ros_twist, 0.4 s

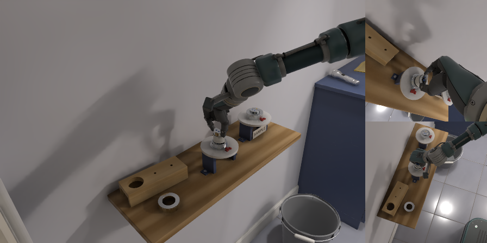R 658 -147 127, 0 -14 -99, 100 -5 1, 16, tips 15 26 124, 15 67 125, 7 45 63, -11 43 56, -22 42 51. Camera 153 361 573, 69 -52 -50, -63 -77 -7

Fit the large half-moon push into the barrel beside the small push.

twist: {linear: {x: -0.001, y: -0.001, z: -0.021}, angular: {x: 0.04, y: 0.00, z: 0.00}}
gripper: {position: 0.001}
thumb: {thumb_x: 0.000, thumb_y: 0.000, thumb_z: 0.000}
index: {index_x: 0.000, index_y: 0.000, index_z: 0.000}
middle: {middle_x: 0.000, middle_y: 0.000, middle_z: 0.000}
ring: {ring_x: 0.000, ring_y: 0.000, ring_z: 0.000}
little: {little_x: 0.000, little_y: 0.000, little_z: 0.000}
